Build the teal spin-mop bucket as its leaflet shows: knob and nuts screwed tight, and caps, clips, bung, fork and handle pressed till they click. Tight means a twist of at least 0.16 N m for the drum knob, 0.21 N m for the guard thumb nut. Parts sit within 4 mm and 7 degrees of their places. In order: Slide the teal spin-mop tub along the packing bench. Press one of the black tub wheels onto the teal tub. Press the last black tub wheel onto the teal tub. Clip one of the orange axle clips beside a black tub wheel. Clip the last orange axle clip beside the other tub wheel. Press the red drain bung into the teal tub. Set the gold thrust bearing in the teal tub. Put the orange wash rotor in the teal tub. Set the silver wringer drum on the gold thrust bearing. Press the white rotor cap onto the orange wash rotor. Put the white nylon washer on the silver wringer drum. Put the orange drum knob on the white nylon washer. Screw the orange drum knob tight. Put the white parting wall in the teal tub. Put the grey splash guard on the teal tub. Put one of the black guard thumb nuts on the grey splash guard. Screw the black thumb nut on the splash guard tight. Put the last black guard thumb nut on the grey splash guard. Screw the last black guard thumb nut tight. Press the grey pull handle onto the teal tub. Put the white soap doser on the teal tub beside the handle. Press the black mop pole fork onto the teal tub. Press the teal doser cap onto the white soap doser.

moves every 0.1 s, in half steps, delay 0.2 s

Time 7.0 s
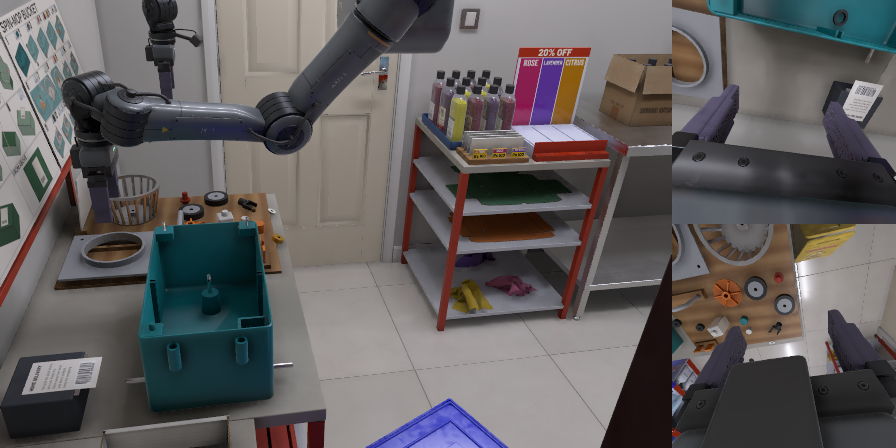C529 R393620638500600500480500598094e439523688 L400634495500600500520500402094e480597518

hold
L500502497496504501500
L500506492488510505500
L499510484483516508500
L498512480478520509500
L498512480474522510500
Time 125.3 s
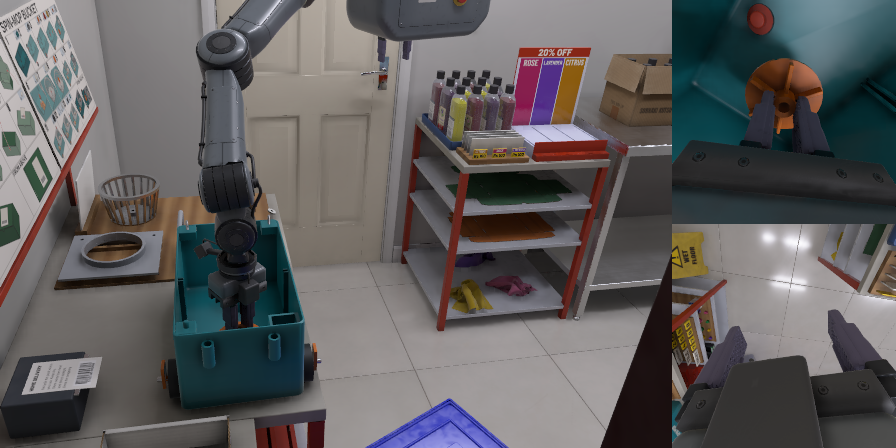C529 R556621764500600500585500552094e617523737 L464682468499600500573501568024e453571528

L499504499501500501500
L497510500
hold
hold
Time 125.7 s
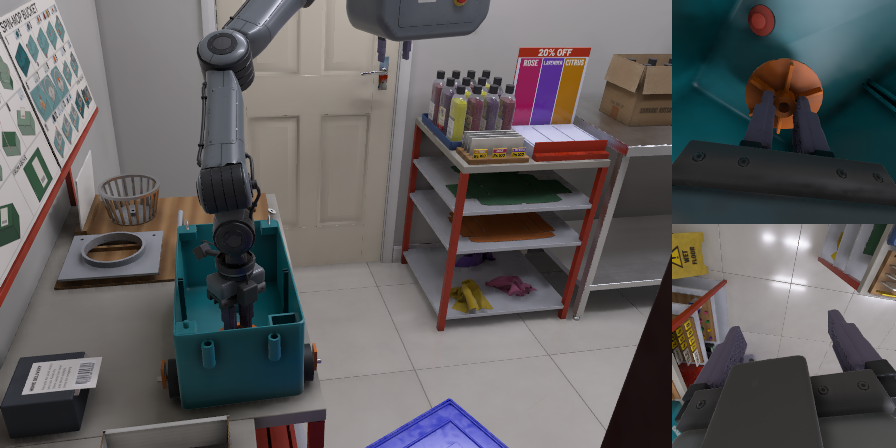C529 R555621764500600500585500552094e617523737 L463683468499600501573500568024e453571527

hold
hold
L500504500
L500508500
L500510500
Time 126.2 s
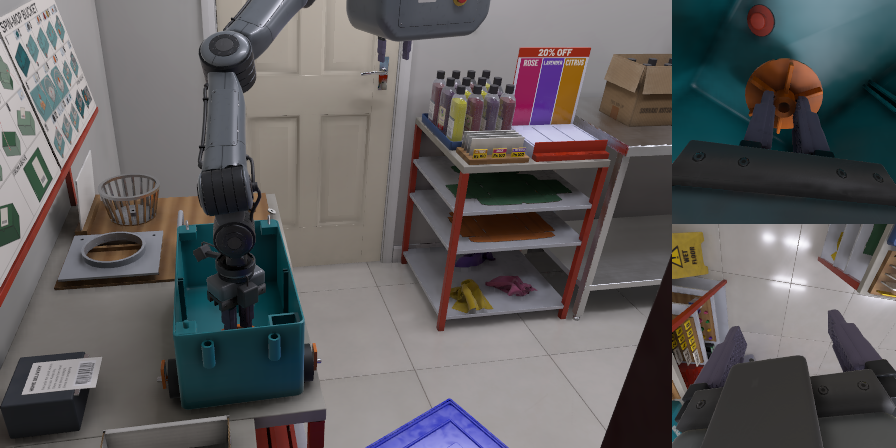C529 R556621764500600500585500552094e617523737 L463684468499600501573500568024e454572527

L499510499
L500510500
L503510500
L500510500
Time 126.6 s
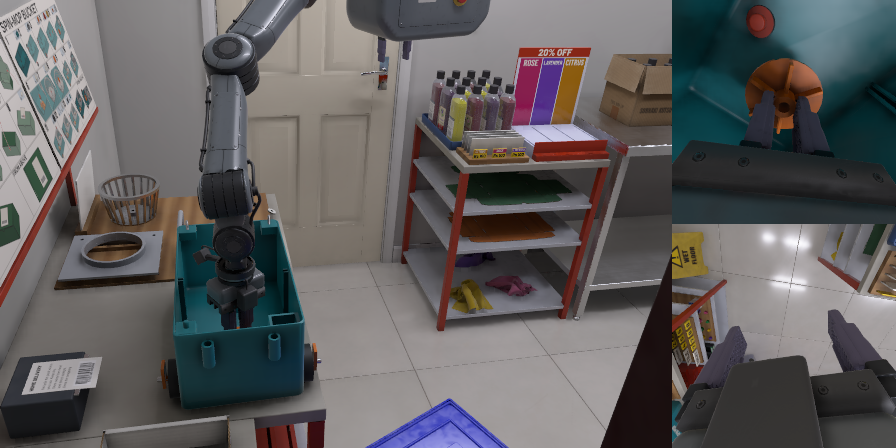C529 R556621764500600500585500552094e617523737 L463686468499600501573500568024e456573527

L500510500
L500510500
L500510500
L499510499
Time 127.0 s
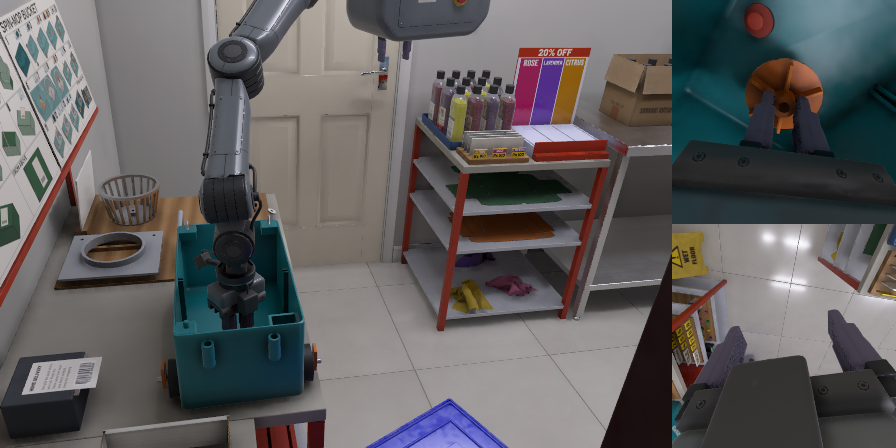C529 R556621764500600500585500552094e617523737 L463688468499600501573500568024e458574527

L499510499
L500510500
L500510500
L500510500
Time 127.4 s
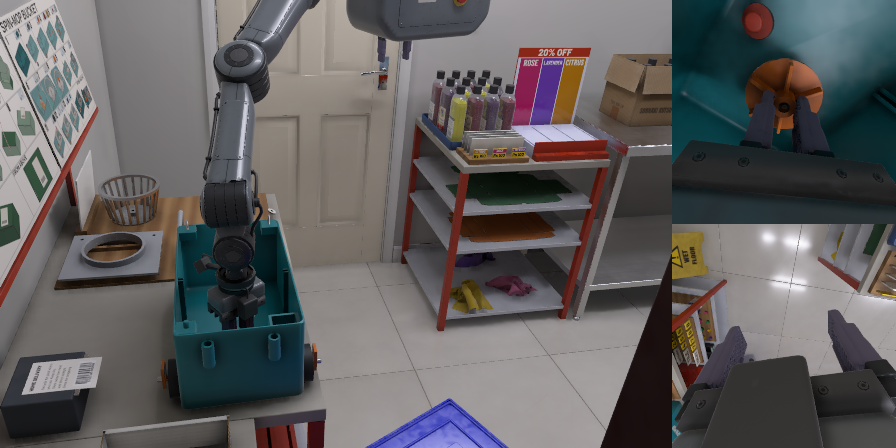C529 R556621764500600500585500552094e617523737 L463690468499600501573500568024e461576526

L500510500
L500510500
L500508500
L500506500
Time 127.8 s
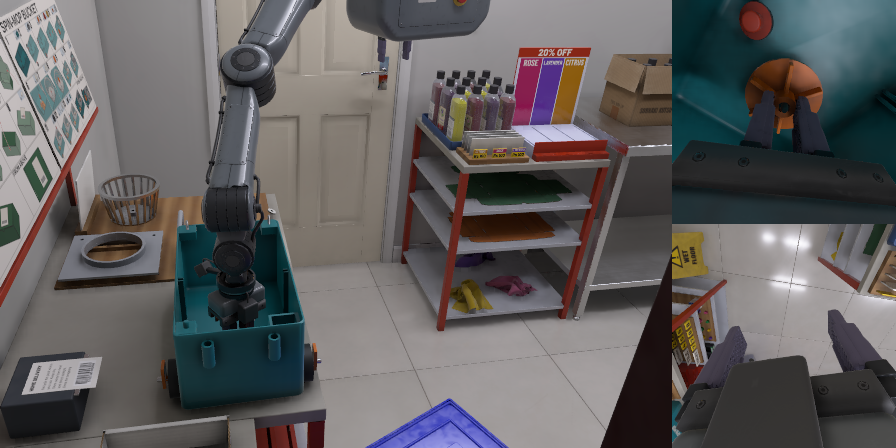C529 R556621764500600500585500552094e617523737 L463693468499600501573500568024e464577526

hold
L500500500
hold
hold
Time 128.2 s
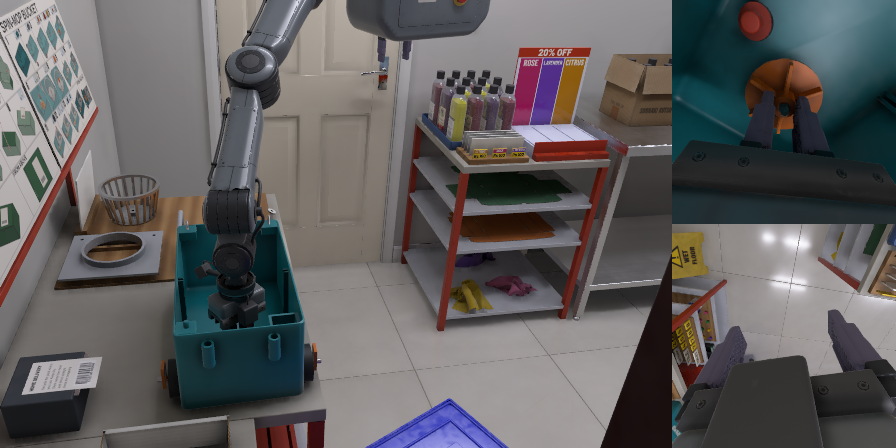C529 R556621764500600500585500552094e617523737 L463694468499600501573500568024e466578525

hold
hold
hold
L500500500500500500510
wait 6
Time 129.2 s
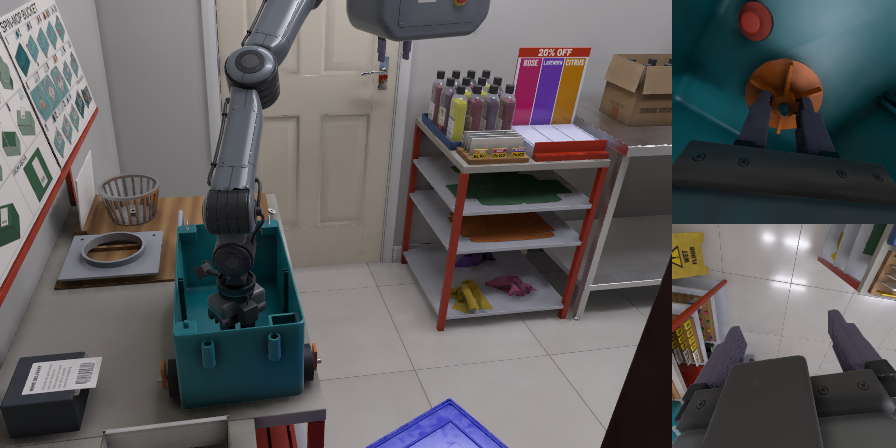C529 R556621764500600500585500552094e617523737 L463694468499600501573500568034e466578525

hold
L500474500
L501448504
L491442526501488501500
L494452551500476500500
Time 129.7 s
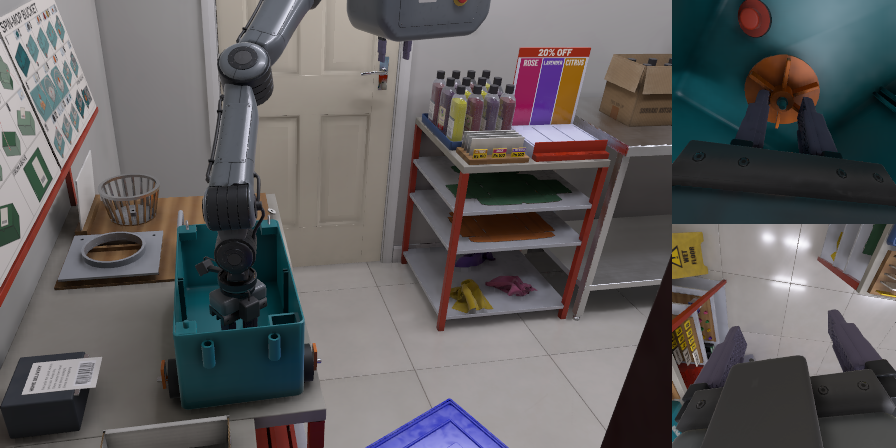C529 R556621764500600500585500552094e617523737 L464690468499600500573500568034e462576526

L493458570500468500500
L494460578501464499500
L493460579501464499500
L491460580501464499500
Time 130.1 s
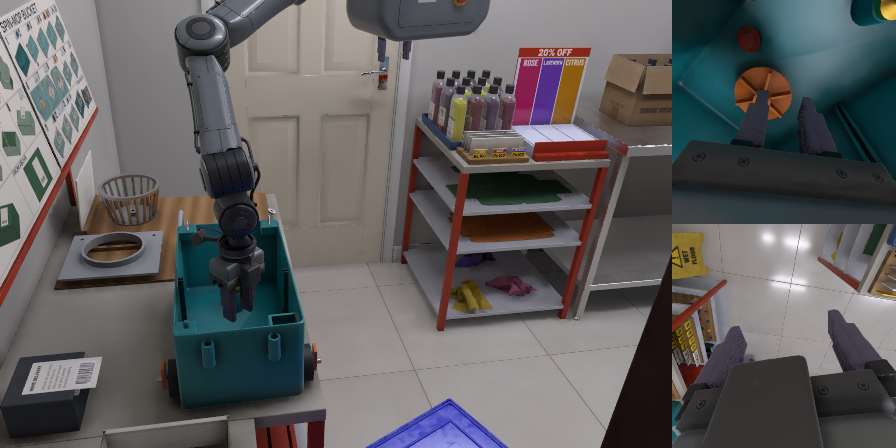C529 R555621764500600500585500552094e617523737 L462679480498600500559501581034e442566533

L490460579501462499500
L489462577501462499500
L484462576501464499500
L481462578501464499500
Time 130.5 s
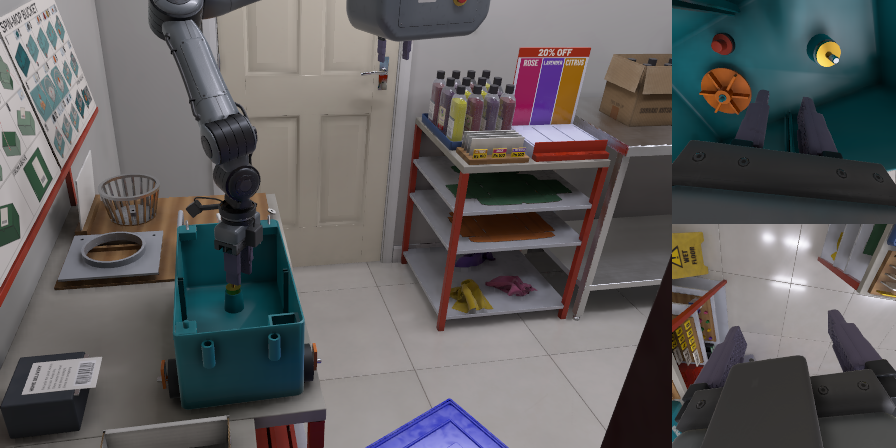C529 R556621764500600500585500552094e617523737 L460670498498600500534501594034e429550539

L480460577501464499500
L482462575501464499500
L480468571501466499500
L479478567500468500500
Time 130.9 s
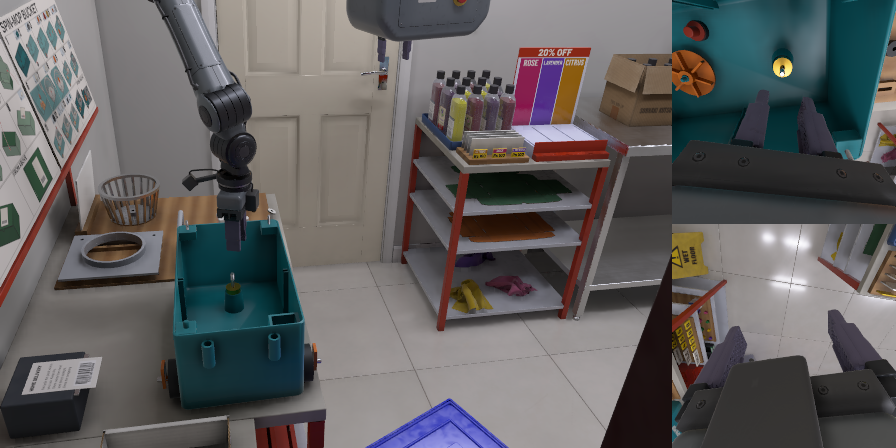C529 R556621764500600500585500552094e617523737 L456661515499600500506500600034e422534543

L478488560500470500500
L477496553501474499500
L475500550501474499500
L470500551500474500500
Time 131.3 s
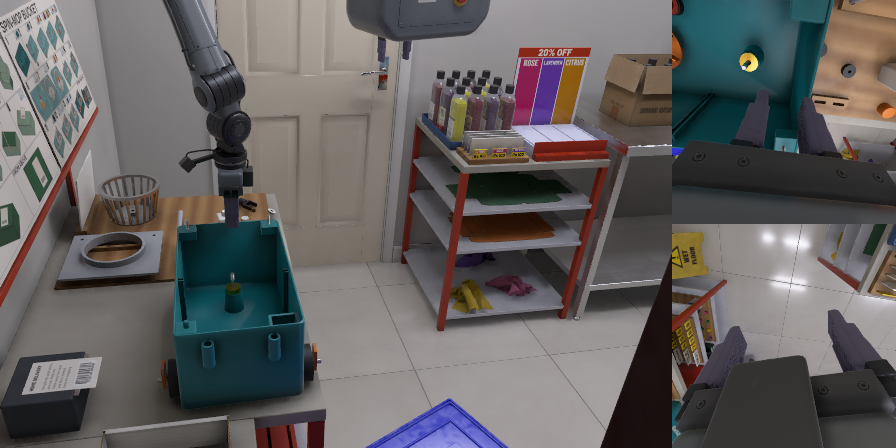C529 R556621764500600500585500552094e617523737 L452657529499600500482500598034e421522547

L473500551500474500500e506476497
L473500548500476500500
L477500540500480500500
L480500531500484500500
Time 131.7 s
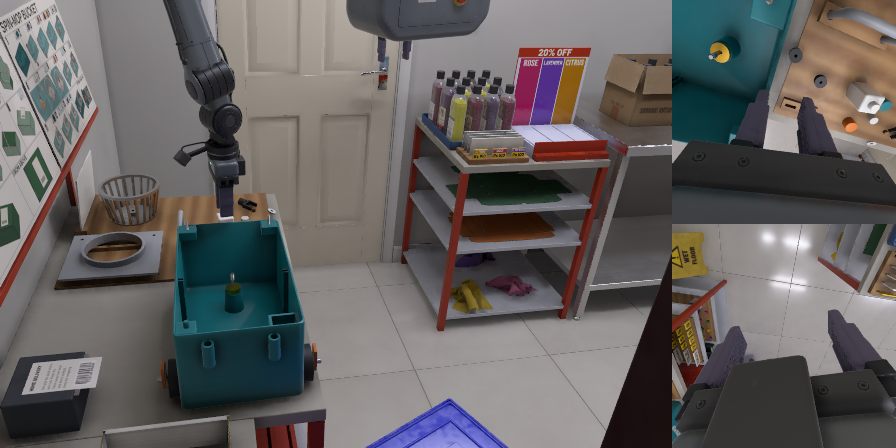C529 R555621764500600500585500552094e617523737 L446657541499600500463499593034e421516547

L489500518
hold
hold
hold
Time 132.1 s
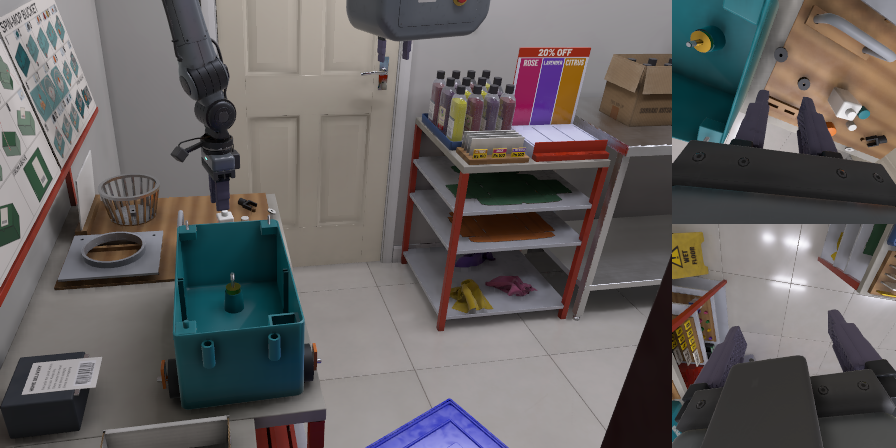C529 R556621764500600500585500552094e617523737 L442657546499600500454500589034e422514547

hold
hold
L501502501
hold
L500500500
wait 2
Le506498492
Le511496485
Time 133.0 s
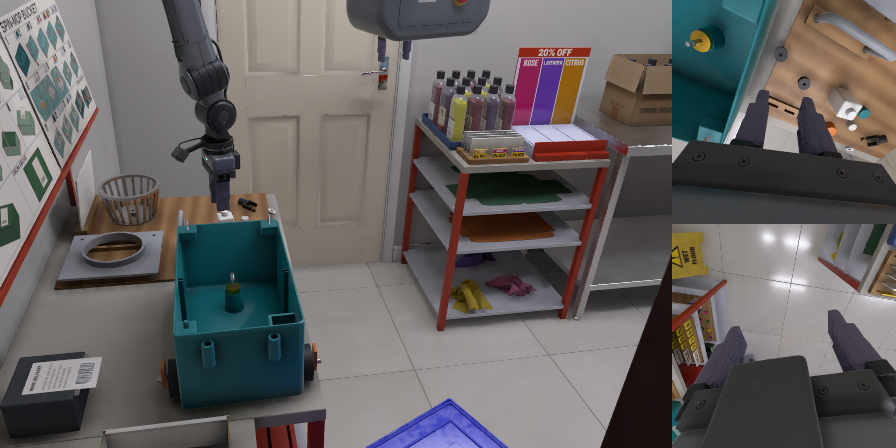C529 R556621764500600500585500552094e617523737 L442657546499600500455500589034e422514547

Le512498484
Le515494478
L500500500500498500500e517494477
Le515498481
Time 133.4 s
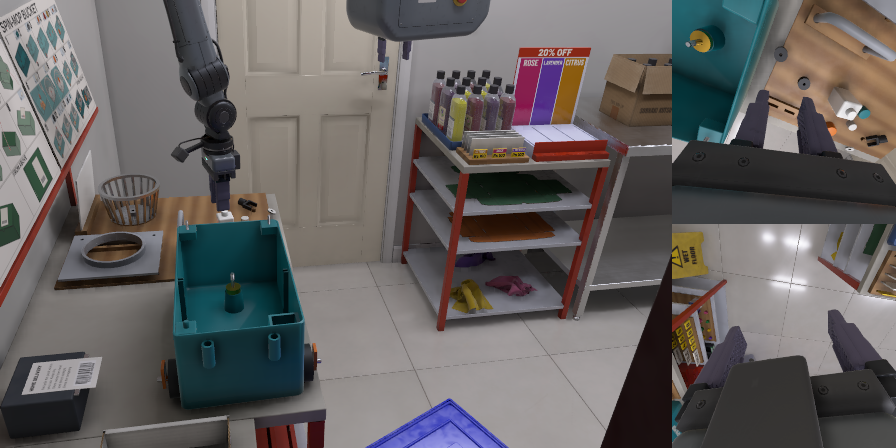C529 R556621764500600500585500552094e617523737 L442657546499600500455500589034e424514545

Le515498481
Le517498480
Le515498481
hold
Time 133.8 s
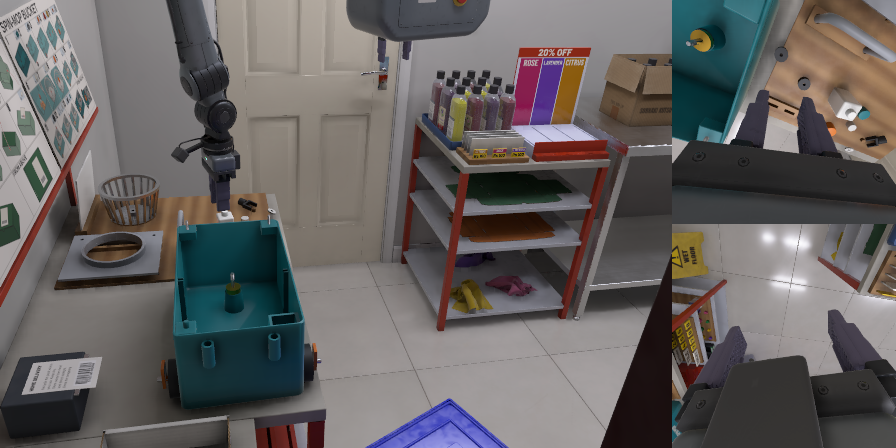C529 R556621764500600500585500552094e617523737 L442657546499600500454500589034e427513540

hold
hold
L484504515499492499512
L464508532499482499500
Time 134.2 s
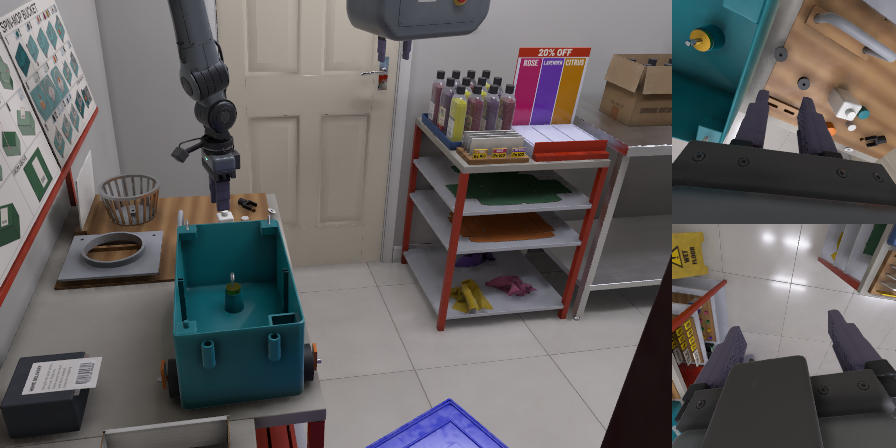C529 R556621764500600500585500552094e617522737 L442657546499600500454500589034e429513538

L449512548500474500500
L443514556500470500500
L441514563500468500500
L440516565500466500500
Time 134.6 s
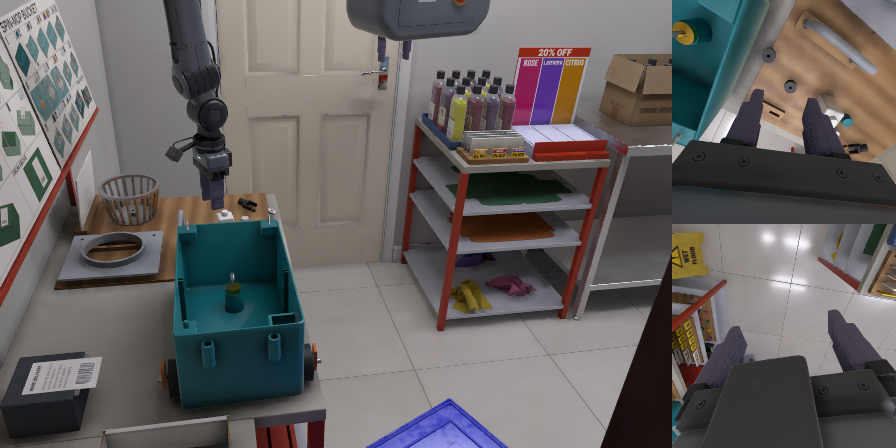C529 R556621764500600500585500552094e617522737 L436659553499600499443500582046e428515538

L438516563500464500500
L438516563500464500500
L438516563500466500500
L438516563500466500500
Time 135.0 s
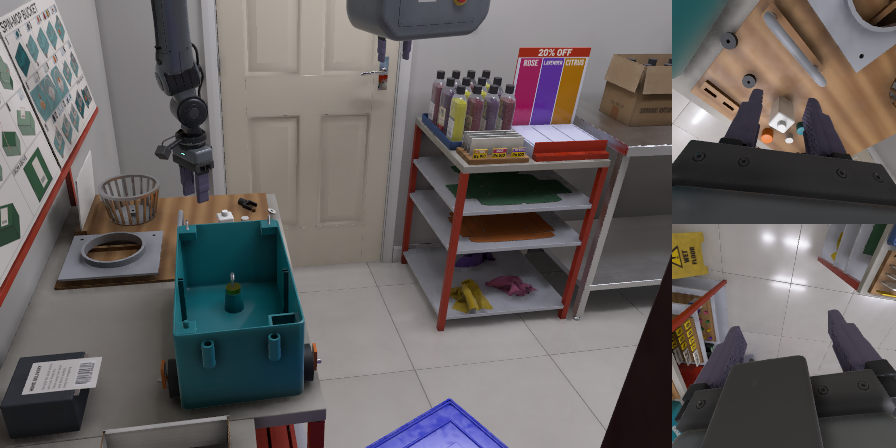C529 R556621764500600500585500552094e617522737 L422662567500600499424500565046e425521541

L434514561500466500500
L429514561500466500500
L424514560500466500500
L422516559501466501500
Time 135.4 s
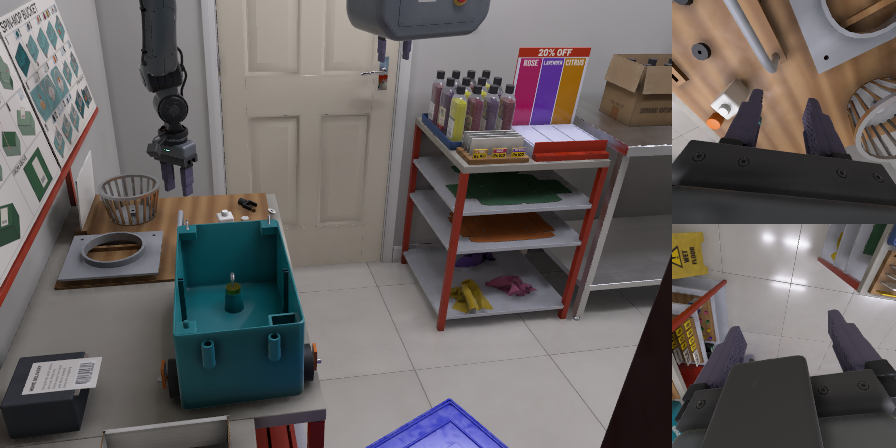C529 R556621764500600500585500552094e617522737 L408666581500600500409500542046e421530546

L420516558500466500500
L420516558500466500500
L423514558499468501500
L425514557499468501500e484544566
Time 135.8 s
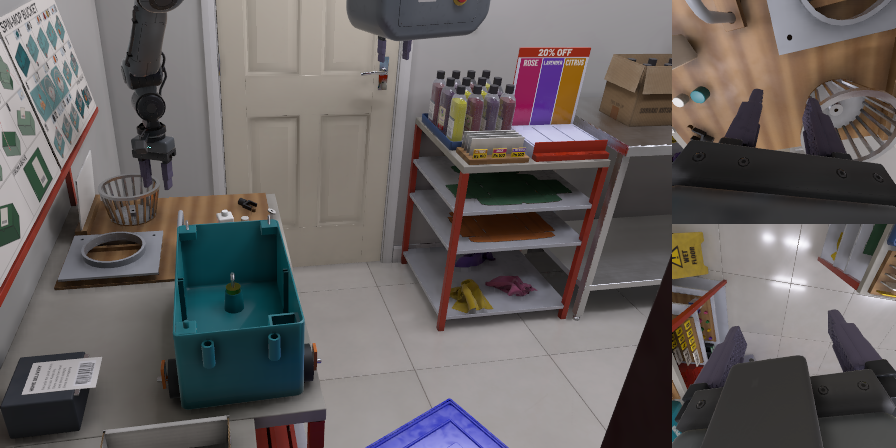C529 R556621764500600500585500552094e617522737 L391669594501600500401501517046e416541555

L429514553501470501500e486540566
L435512547501474501500e492538563
L453514531499480501500e495532558
L468514524499486501500
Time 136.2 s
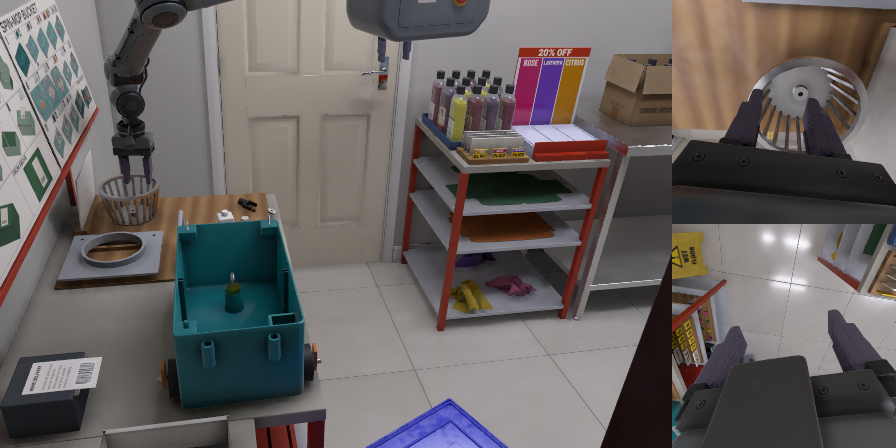C529 R556621764500600500585500552094e617523737 L374672607500600500400500492046e413551569

L484508512
L496502504500498500500
L499500499
hold
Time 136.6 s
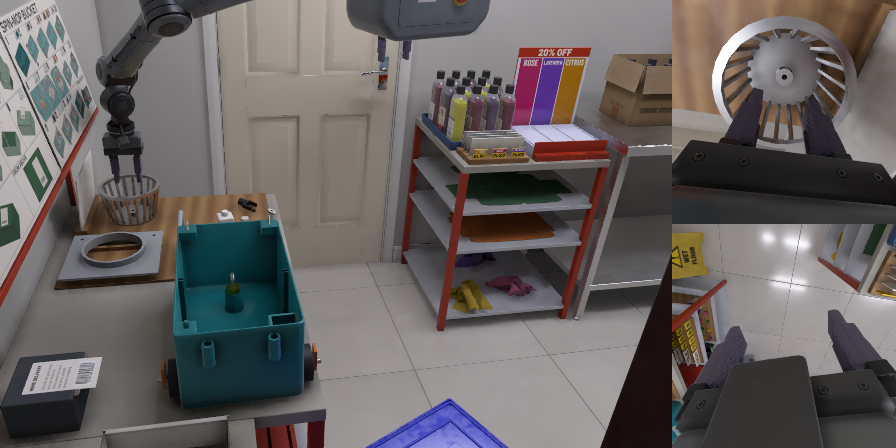C529 R556621764500600500585500552094e617523737 L367675613500600500402500481046e413557579

L501504499
L501524499
L500546500
L500560500
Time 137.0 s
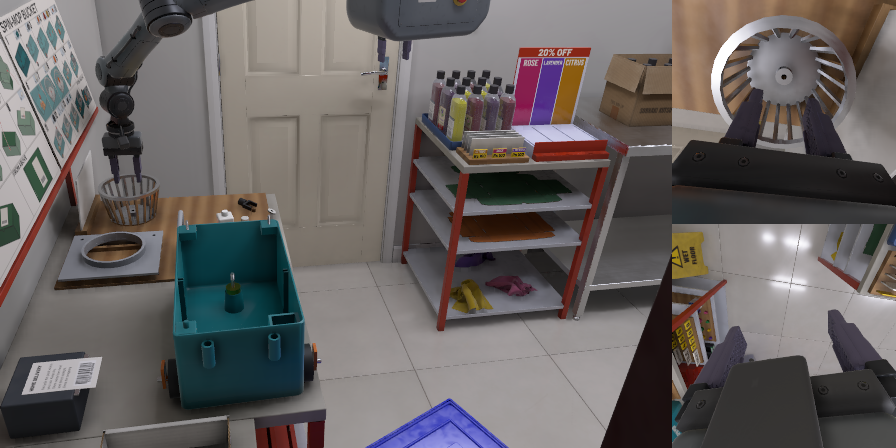C529 R556621764500600500585500552094e617523737 L367675613500600500402500480046e413557579

L500564500
L500564500
L500562500
L500556500
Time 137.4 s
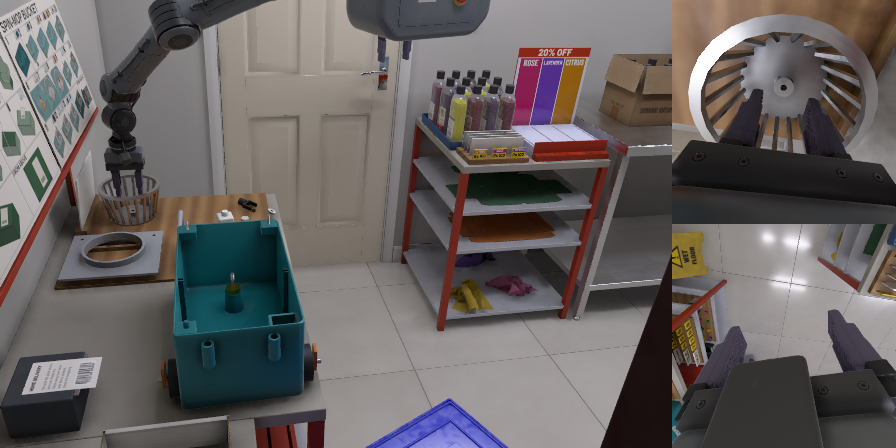C529 R556621764500600500585500552094e617523737 L367687613500600500402500480046e416567588

L499542501500500503469e542556562
L497522500e526532535
hold
hold
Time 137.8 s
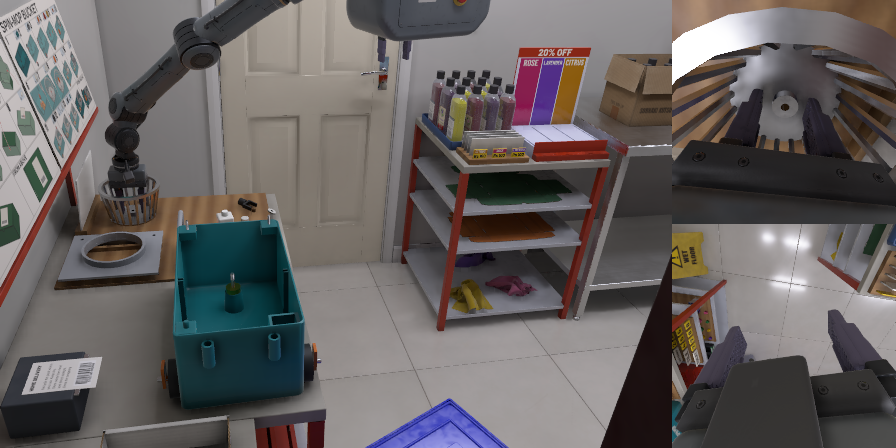C529 R556621764500600500585500552094e617523737 L367699613500600500402500481046e424580602

hold
hold
hold
hold
hold
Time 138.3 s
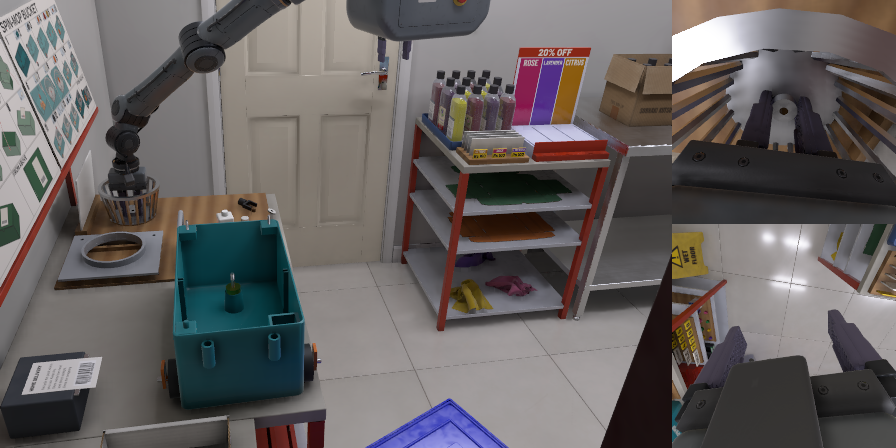C529 R556621764500600500585500552094e617523737 L367700613499600500402499481028e426581604

hold
hold
L499498501
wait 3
L505482493
L509460489
L513444472500500500500
L532446461
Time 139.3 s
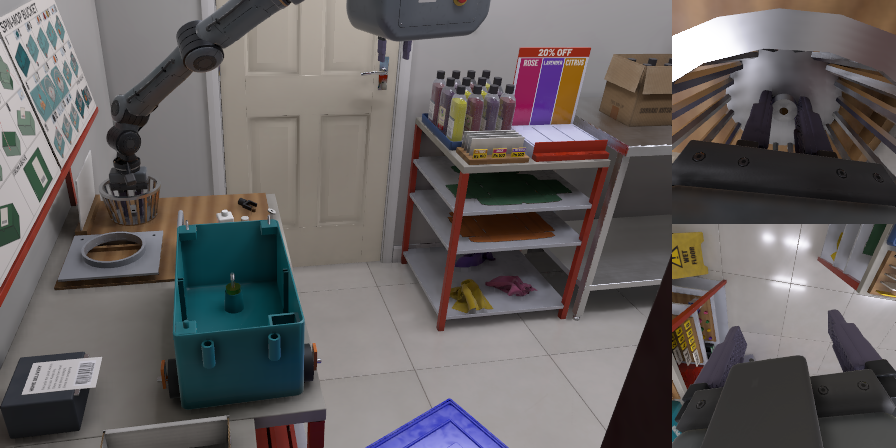C529 R556621765500600500585500552094e617523737 L368699613500600500402500480028e423579599

L547448447
L553444439
L556442437
L557442435
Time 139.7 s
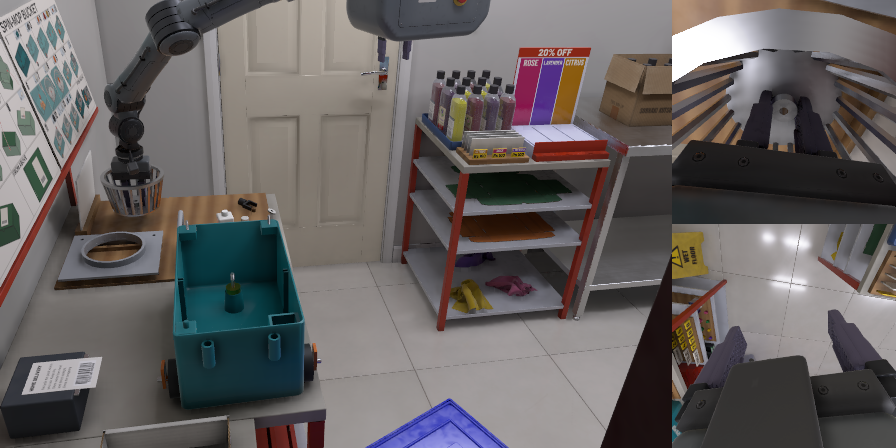C529 R556621764500600500585500552094e617523737 L374687604499600499402499480028e416564574

L557444435
L557444435
L556450437
L554458438
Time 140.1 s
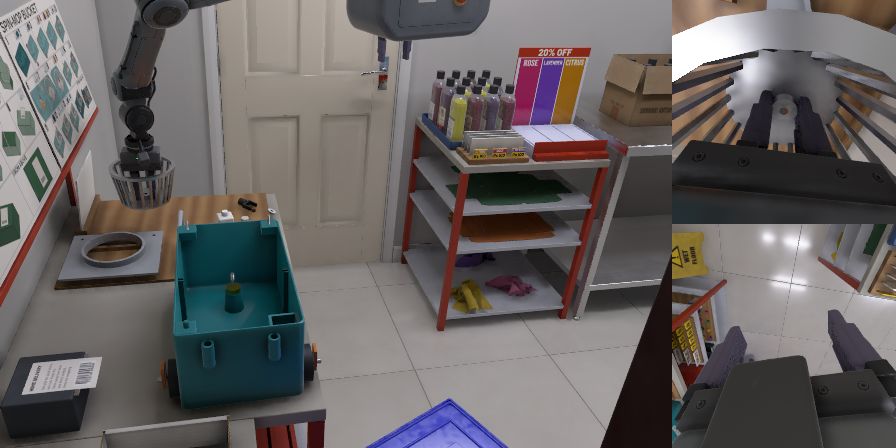C529 R556621764500600500585500552094e617523737 L386675590499600500402499480028e417545556

L556462434501498499500
L559464431
L559466431e521444476
L556470437
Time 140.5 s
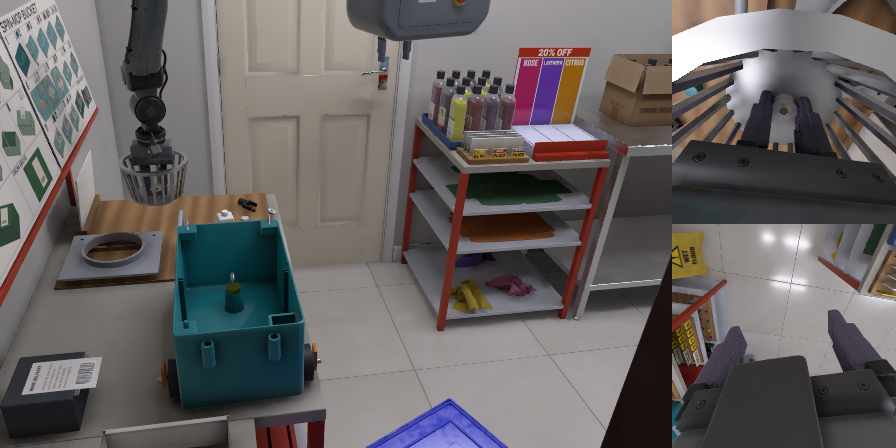C529 R556621764500600500585500552094e617523737 L399665576499600500402499480028e420528547

L545476449
L533482459499500499500
L518488478
L507496493
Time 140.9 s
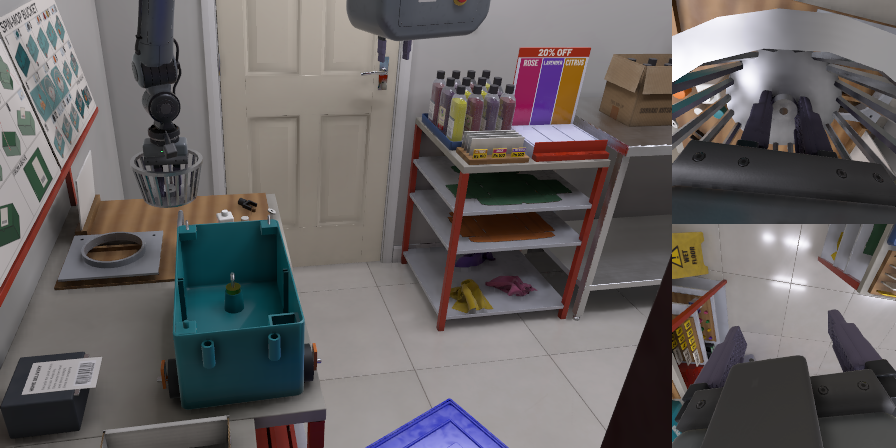C529 R556621764500600500585500552094e617522737 L411658562499600500402499479028e424516543

hold
hold
hold
hold
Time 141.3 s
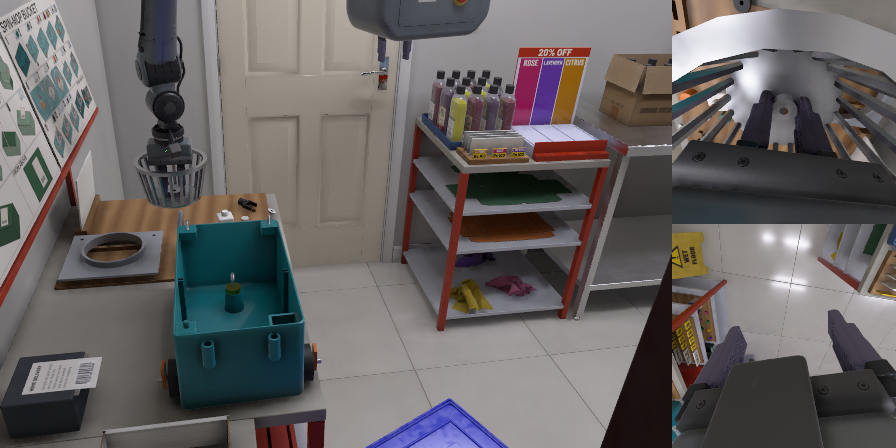C529 R556621764500600500585500552094e617523737 L413657559500600500402500479028e425514542

Le494496511
Le489494518
Le489494518
Le487494522
hold
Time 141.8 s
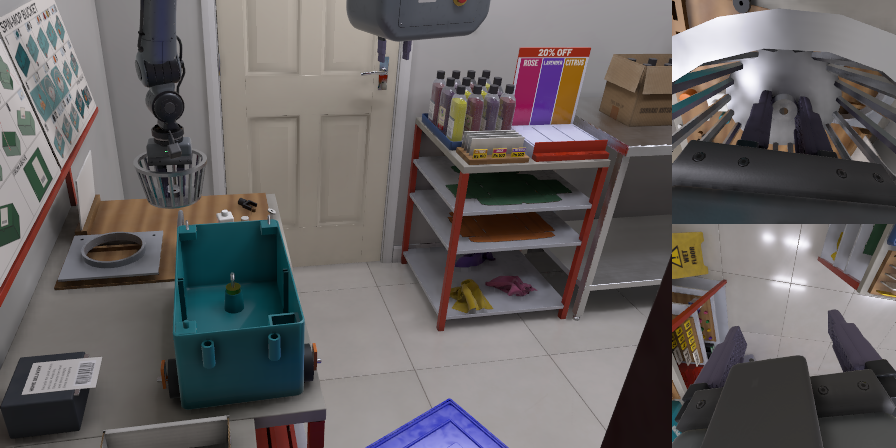C529 R556621764500600500585500552094e617523737 L413657559500600500402500479028e424514545

hold
hold
L515490481
L532482461
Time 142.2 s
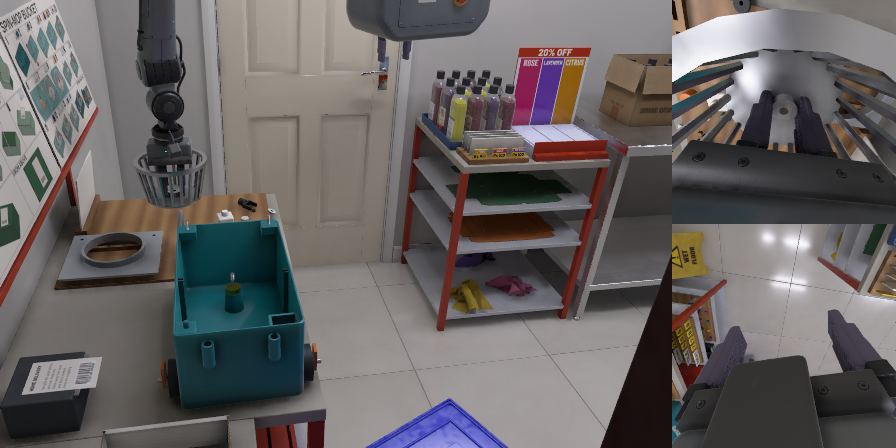C529 R556621764500600500585500552094e617523737 L413657559500600500402500479028e422513547

L547474445
L554472438500498500500
L554478438
L551486443
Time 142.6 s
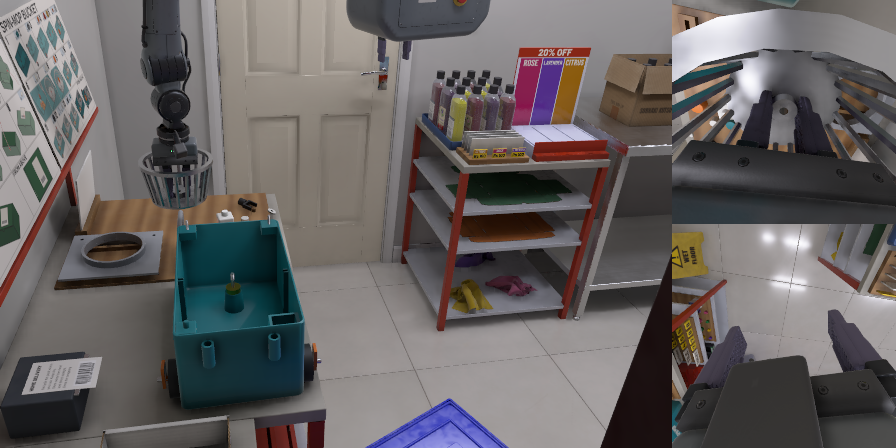C529 R556621764500600500585500552094e617523737 L419654551500600500402500479028e423508547

L550492445
L550496442
L551498441
L551500441
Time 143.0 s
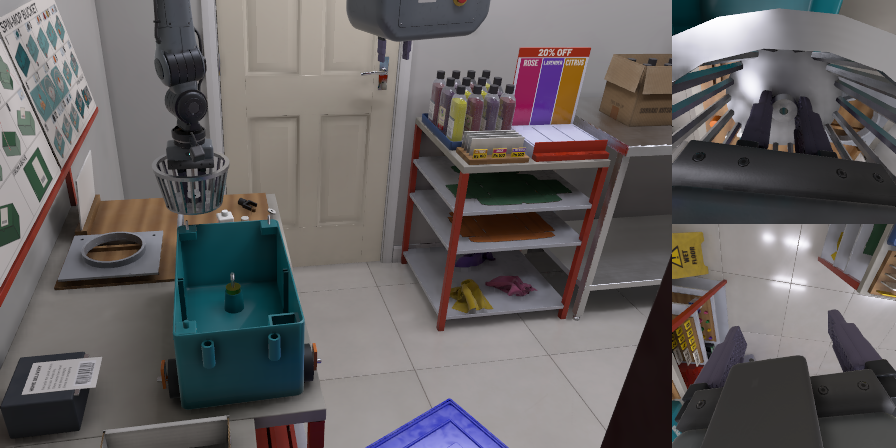C529 R556621764500600500585500552094e617523737 L431650538500600500402500478028e424506547

L550500445
L547504447
L543516449
L542534451
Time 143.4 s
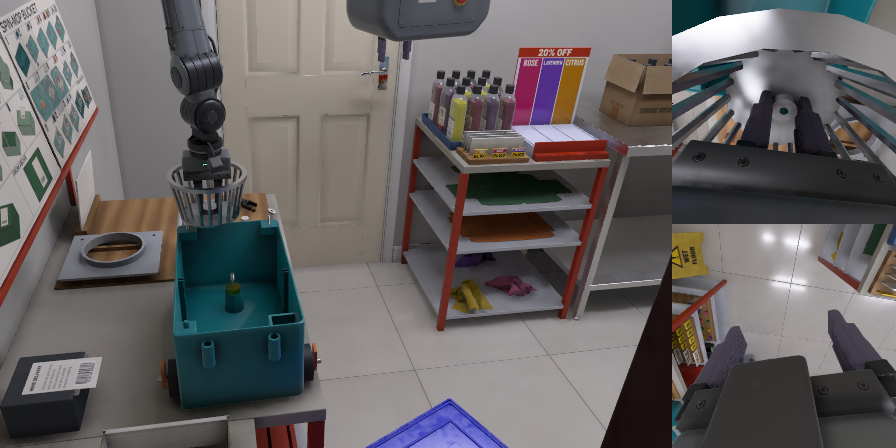C529 R556621764500600500585500552094e617523737 L442650525500600500402500478028e423511546

L533550462
L524562473499498501500
L515568484
L511568488
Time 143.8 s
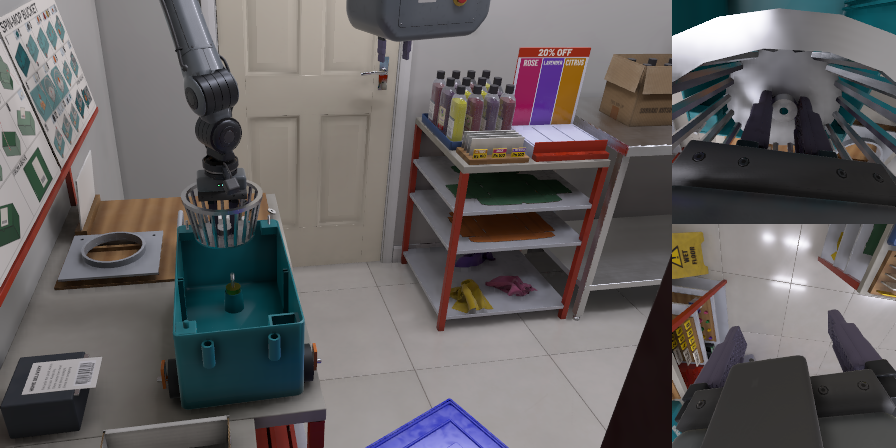C529 R556621764500600500585500552094e617523737 L451658515500600500402500479028e422525544

L505558493
L500544497
L500522500
L500504500
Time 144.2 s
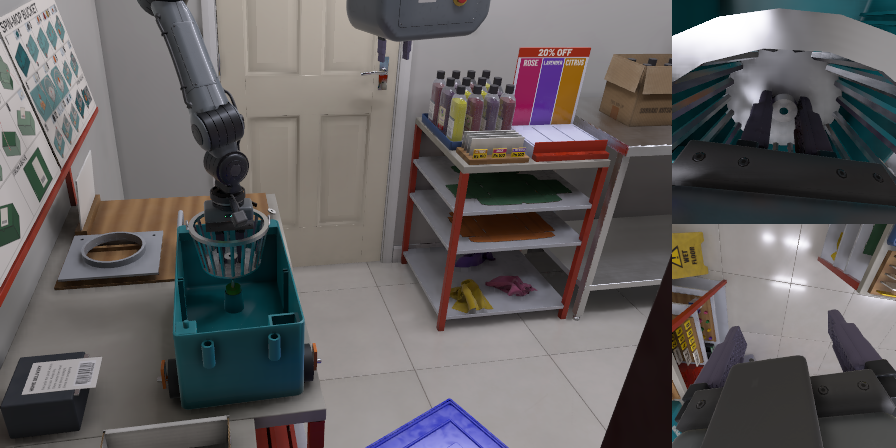C529 R556621764500600500585500552094e617523737 L454673512500600500403500478028e423542543

L499498499
hold
hold
L501504499501502499500
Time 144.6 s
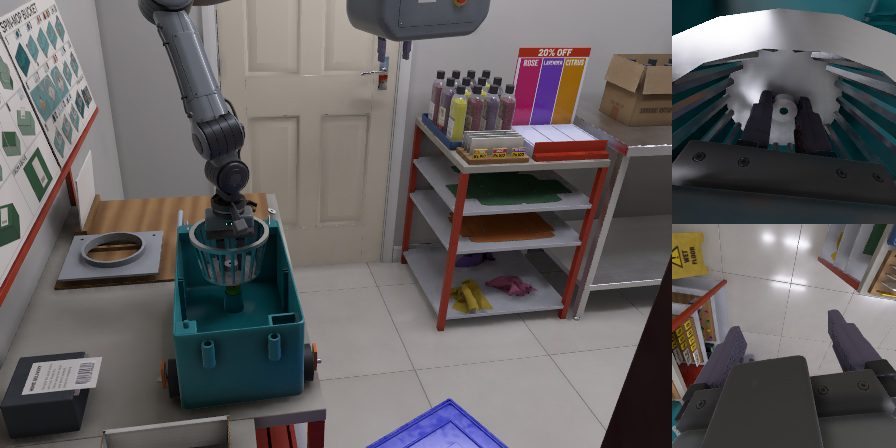C529 R556621764500600500585500552094e617523737 L453676512499600499403499478028e424545543

L501508499
hold
L500500500
hold
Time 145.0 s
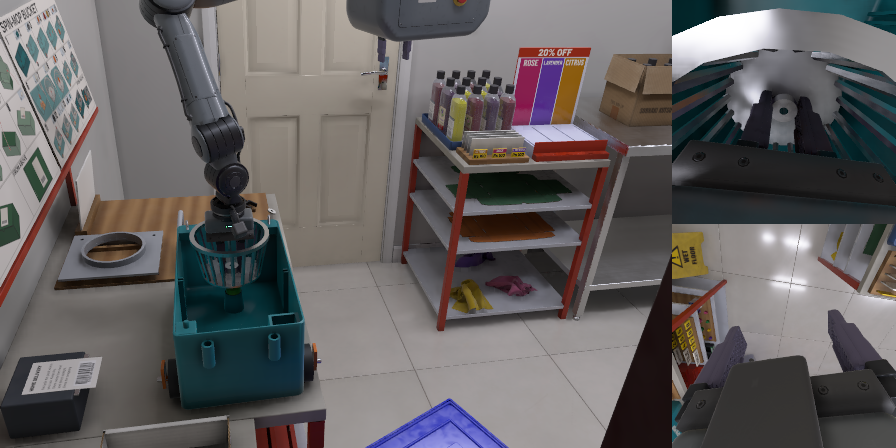C529 R556621764500600500585500552094e617523737 L454677512500600500402500478028e424546543

hold
L500500500
L500504500
L500508500
L500510500
L500508500
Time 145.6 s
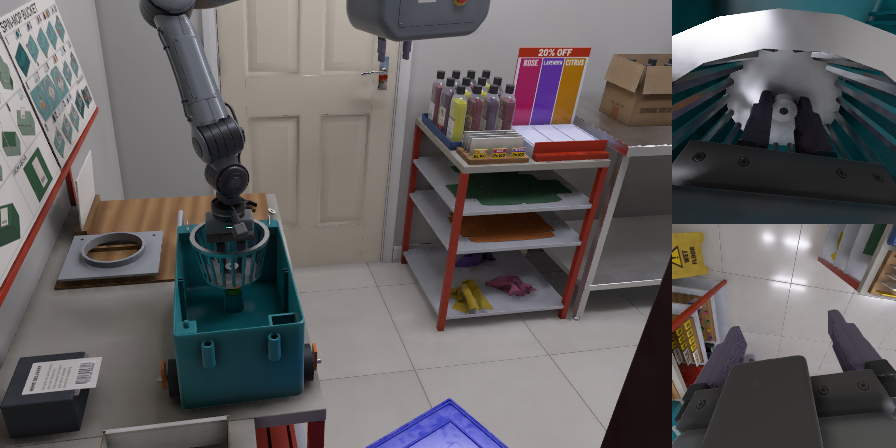C529 R556621764500600500585500552094e617523737 L454678512500600500402500478028e424547543

L501508499
L499508499
L499508499
L500508500
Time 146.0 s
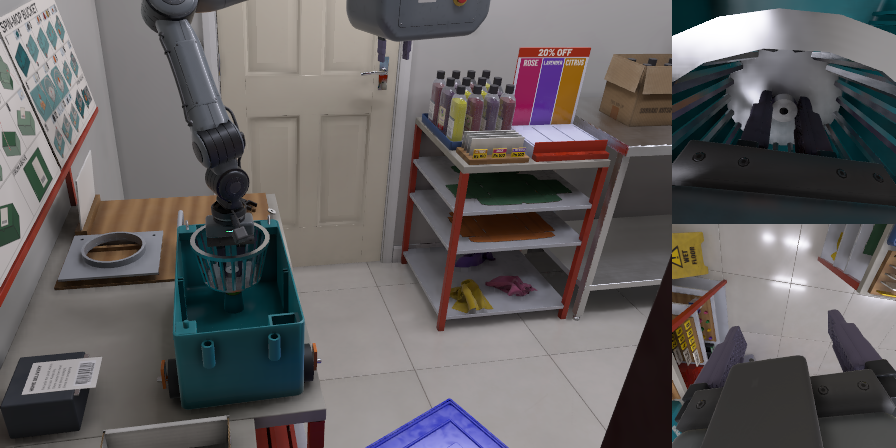C529 R556621764500600500585500552094e617523737 L454680512500600500402500478028e425549543

L501508499
L500510500
L500498500
hold
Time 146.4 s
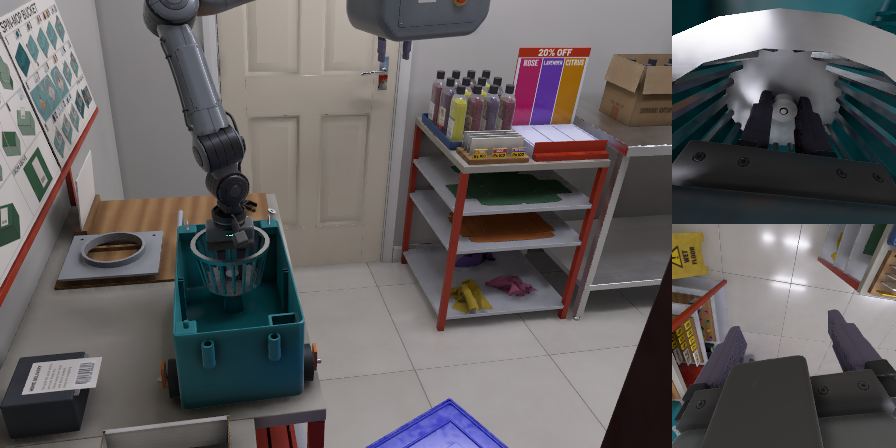C529 R556621764500600500585500552094e617523737 L454682511500600500402500478028e425551543

hold
hold
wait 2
L500500500
L499502499
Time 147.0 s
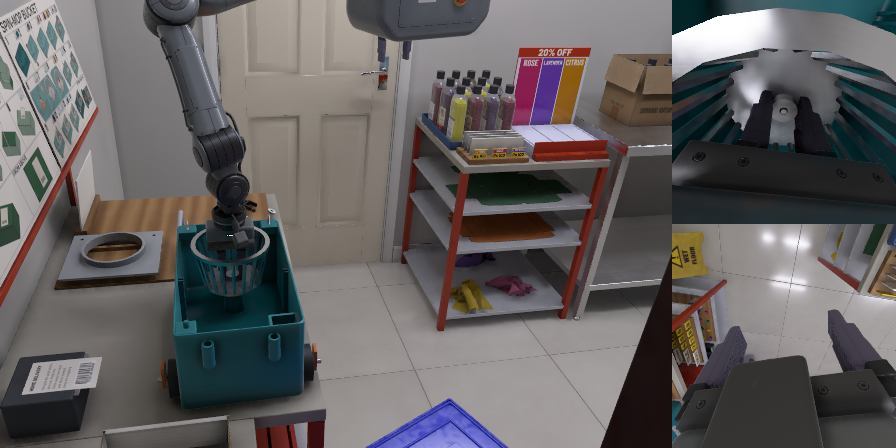C529 R556621764500600500585500552094e617523737 L454682512500600500402500478028e425551543

L497502500
L496502498
hold
L497502497499500501500
L499502496
hold
L500502497
L501502499
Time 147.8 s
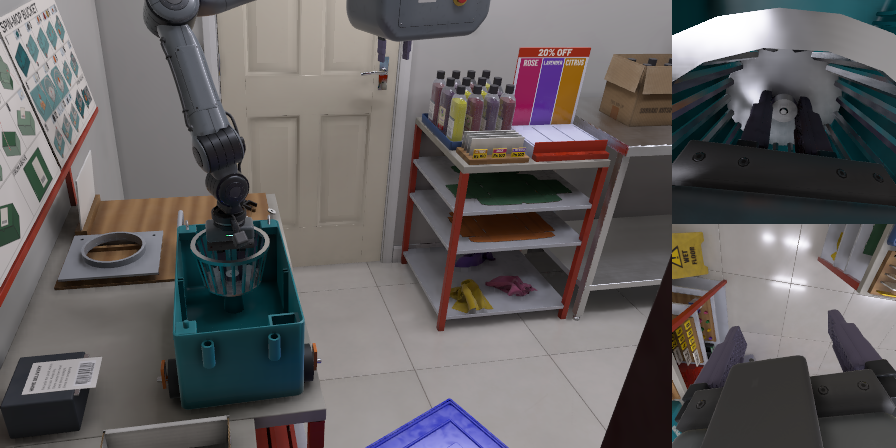C529 R556621764500600500585500552094e617523737 L454682511500600500402500478028e425551543

hold
L501502501
hold
L500502503
hold
L497502503
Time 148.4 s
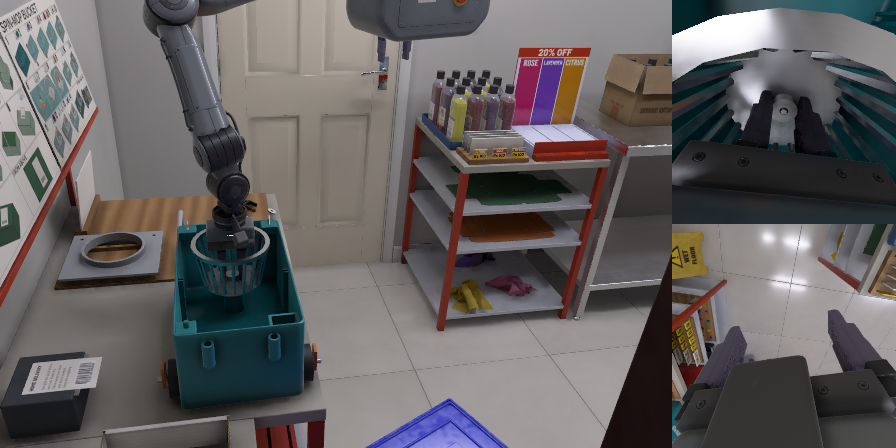C529 R555621764500600500585500552094e617523737 L454682511500600499402500478028e425551543

L499502501
L500502500
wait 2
L500504500
L500508500
L500512500
L500498500
